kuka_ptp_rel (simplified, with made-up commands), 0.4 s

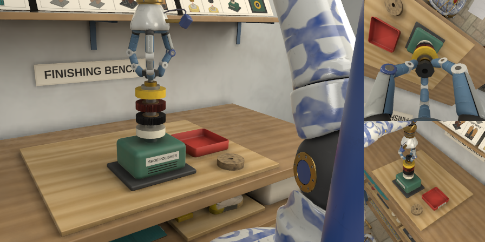R joints 17 26 32 73 -14 85 -80, 551 33 264, 0 -1 -100, -7 100 -1, 33, tips 0 -23 146, 22 12 146, -21 13 146. Torso joints 460. Base. Camera -166 352 393, 83 -47 -30, -49 -87 2

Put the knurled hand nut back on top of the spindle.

PTP_REL {A1 -5.73, A2 -1.43, A3 -8.92, A4 0.15, A5 3.84, A6 -0.91, A7 43.00}
GRIP(18.0)
SET_middle({middle_x -0.7, middle_y 0.0, middle_z 1.4})
